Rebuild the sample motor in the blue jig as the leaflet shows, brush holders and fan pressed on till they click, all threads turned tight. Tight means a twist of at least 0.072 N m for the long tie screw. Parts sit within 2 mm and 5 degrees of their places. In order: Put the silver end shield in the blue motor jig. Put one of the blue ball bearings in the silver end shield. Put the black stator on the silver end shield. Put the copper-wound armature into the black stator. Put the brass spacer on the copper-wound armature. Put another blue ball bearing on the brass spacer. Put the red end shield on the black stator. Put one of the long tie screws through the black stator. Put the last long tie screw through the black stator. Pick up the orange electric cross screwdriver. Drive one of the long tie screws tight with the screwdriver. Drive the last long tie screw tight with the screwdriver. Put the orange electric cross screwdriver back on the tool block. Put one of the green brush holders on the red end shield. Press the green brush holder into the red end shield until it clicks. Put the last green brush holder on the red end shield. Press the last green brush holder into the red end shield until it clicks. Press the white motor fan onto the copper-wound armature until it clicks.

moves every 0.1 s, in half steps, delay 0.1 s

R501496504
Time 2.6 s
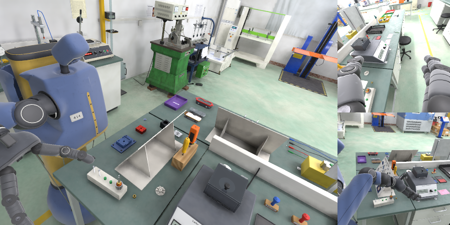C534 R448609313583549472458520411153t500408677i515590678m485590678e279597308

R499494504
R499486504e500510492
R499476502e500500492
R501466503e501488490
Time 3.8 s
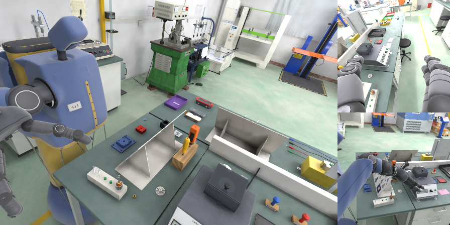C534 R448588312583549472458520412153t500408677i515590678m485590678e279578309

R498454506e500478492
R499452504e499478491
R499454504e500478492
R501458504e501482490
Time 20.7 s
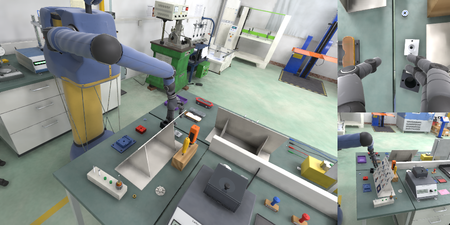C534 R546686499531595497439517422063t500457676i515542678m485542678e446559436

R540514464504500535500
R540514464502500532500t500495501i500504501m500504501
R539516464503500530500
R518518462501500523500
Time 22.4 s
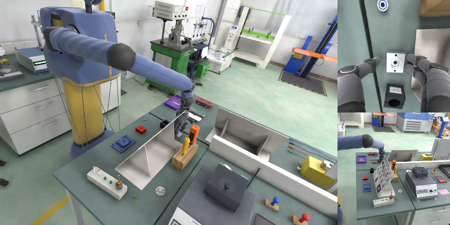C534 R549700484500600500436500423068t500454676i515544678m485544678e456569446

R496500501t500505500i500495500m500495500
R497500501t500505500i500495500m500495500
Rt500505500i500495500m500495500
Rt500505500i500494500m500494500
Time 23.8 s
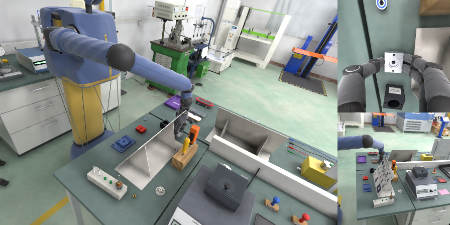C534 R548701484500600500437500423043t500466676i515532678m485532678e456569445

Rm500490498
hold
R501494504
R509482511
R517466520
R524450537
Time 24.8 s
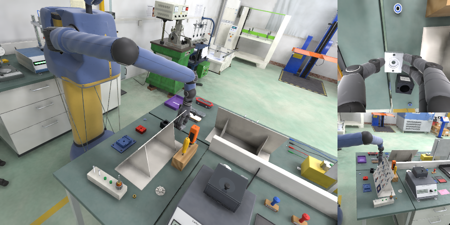C534 R550688496500600500432500427043t500466676i515532678m485532678e457560450

R415464557500528500500
R406470546499530502500
R402476532501532503500e464490460
R398482512501534503500e456466459
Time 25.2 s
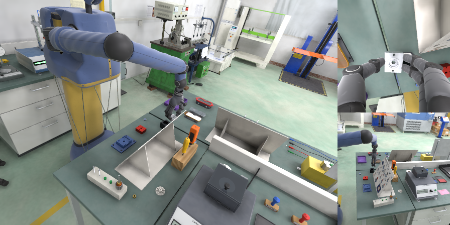C534 R532681506501600500418500442043t500466676i515532678m485532678e450557442

R395486494501534503500e449466455
R394490477501536503500e439484441
R396496465501536503500
R403496455501536503500
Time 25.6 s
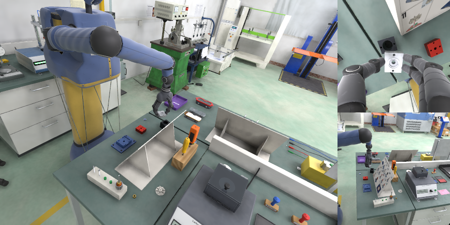C534 R510679504501600500406501465043t500466676i515532678m485532678e437552430

R412498447499536504500
R422498436499538504500
R430498428499538502500e419508439
R437500421501538503500e412508439
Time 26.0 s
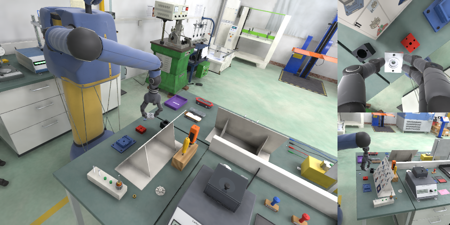C534 R493678492500600500400500491043t500466676i515532678m485532678e421554416

R439500420499538502500e413510443
R440502418499538502500e413512450
R442502419499536502500
R441500421499536502500
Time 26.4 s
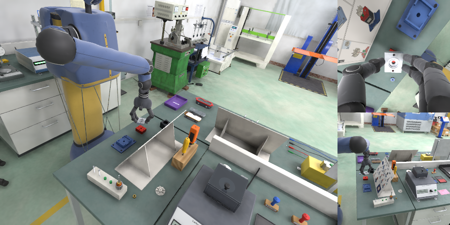C534 R480679474500600501402500519043t500466676i515532678m485532678e402555405

R440500418499538502500
R440502418499538502500e401514461
R441508421499534502500e406516466
R453524437497528501500e432520477
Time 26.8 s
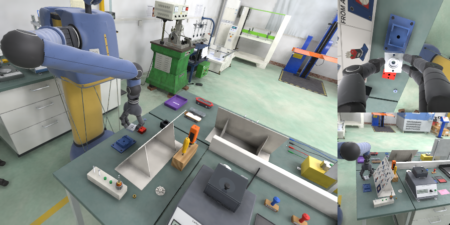C534 R469680458500600501409499541043t500466676i515532678m485532678e386558399

R466540454497524501500
R482548478
R494544494498504499500
R499526502
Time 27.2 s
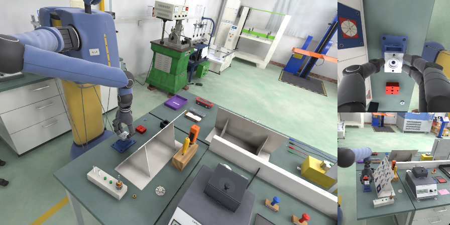C534 R461689447499600501417499556043t500466676i515532678m485532678e377564395

hold
hold
R499496504500500500500
R499498502502500501500
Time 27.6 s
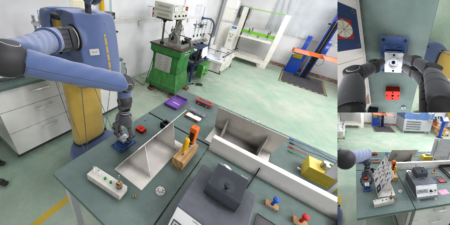C534 R461691447500600500417500556043t500466676i515532678m485532678e377565395

R498498499515500500500
R497498495525500501500
R497500495521500500500
R500502500
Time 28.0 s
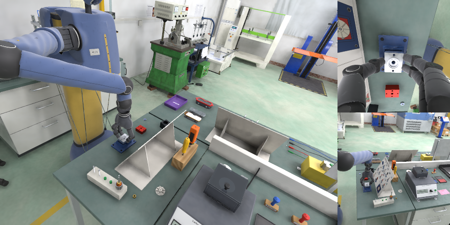C534 R461692447499600509417494556043t500466676i515532678m485532678e372567393

R502502501
R501498496
R499498496
hold
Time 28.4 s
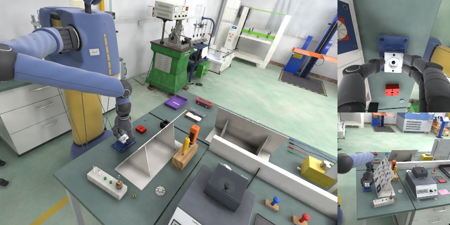C534 R461693446499599513417492555043t500467676i515532678m485532678e370569393

R499500502496500499500
R501502503490500499500
R500504506484500499500
R499504510480500498500e531490508
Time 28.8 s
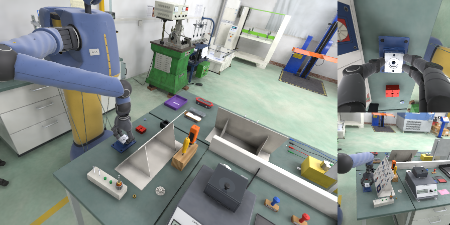C534 R461693446500600509417494556043t500467676i515533678m485533679e372568393

R500502508486500498500e523490507
hold
R499498502498500499500
R499498502
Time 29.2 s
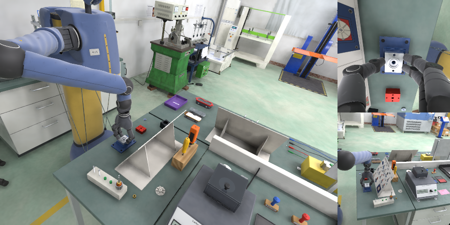C534 R461694447501600501417500556043t500467676i515532678m485532679e375566394

hold
hold
Rt500506499i500495499m500495499
Rt500499500i500499500m500499500
Rt500499500i500502500m500502500
